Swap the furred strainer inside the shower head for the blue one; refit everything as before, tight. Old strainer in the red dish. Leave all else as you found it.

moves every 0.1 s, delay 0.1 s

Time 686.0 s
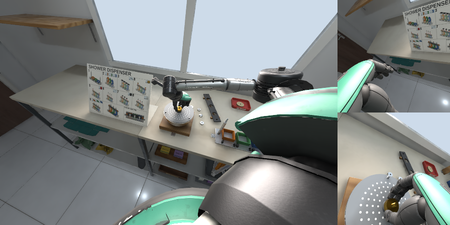C546 R521606361499600500574500568021t515529624i523564625m506567625r489543556l478542551e587545322 L415539280499600500553500415096t515512623i521394624m504394625r487393622l472396602e385529197 E468545

R502499499499524499500
hold
R502499499500501500500
hold
hold
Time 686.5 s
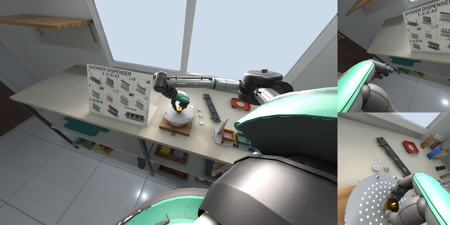C546 R521606361500600500591500541021t515529624i523563625m506567625r489543556l478542551e578548325 L415539280499600500553500415096t515512623i521394624m504394625r487393622l472396602e384528197 E468545

R501499499499498500500t500515495i499494498m500493497
R500499500499495500500t500505499i500498500m500498500
R500499500500488500500t500499500i500501500m500501500
R500499499500480500500t500499500i500501500m500501500
R500500499499465500500t500499500i500502500m500502500
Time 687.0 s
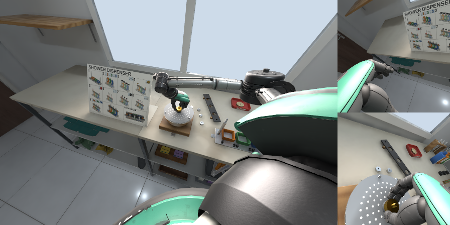C546 R521606362500600500586500550024t515527625i524565625m506568625r489543556l478542551e579548325 L415539280499600500553500415096t515512623i521394624m504394625r487393622l472396602e384529197 E468545

R501500499499452500500t499498500i500502500m500503500
R501500498500444500500t499494500i500506500m500506500r500499501l500499501
R501500497500442500500t499491499i500508500m500507500r500499502l500500503
R501500497500442501500i500507500m500504500r500498506l500499504
R501500498500443501500t500497500i500504500r500499504l501498506
